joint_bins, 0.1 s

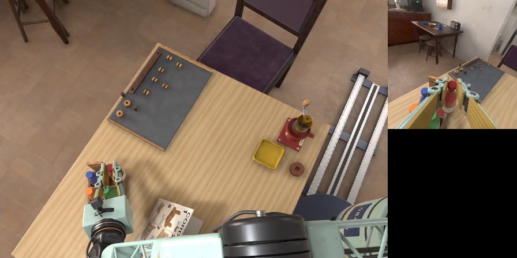R joints -35 55 89 -75 58 -44, 938 305 237, 58 -59 -56, -71 -70 1, 23. Torso joints 176. Base. Camera 585 357 1276, 17 -28 -94, -86 -51 0

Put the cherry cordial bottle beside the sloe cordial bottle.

128 129 125 129 129 126 1 128 128 128 128
